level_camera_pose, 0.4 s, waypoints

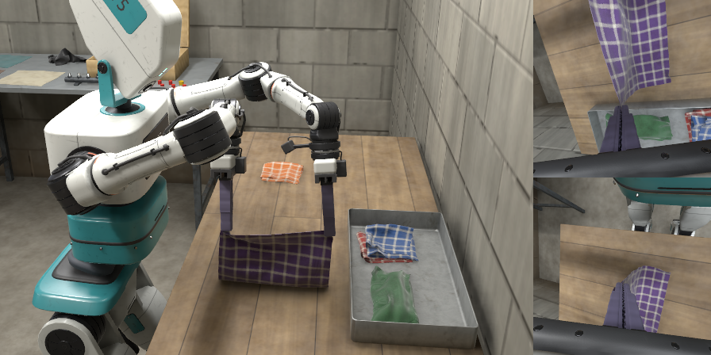R -92 699 1292, 0 96 -27, 11 27 96, 2. L 143 699 1267, 7 96 -28, 12 27 95, 2. Base. Camera 876, 0 41 91, 100 0 0
R477675573500596473511527596002 L536675567507596472512527595002 B500500500

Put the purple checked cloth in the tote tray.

R476687559500593464511536593000 L534687553506593463513536592002
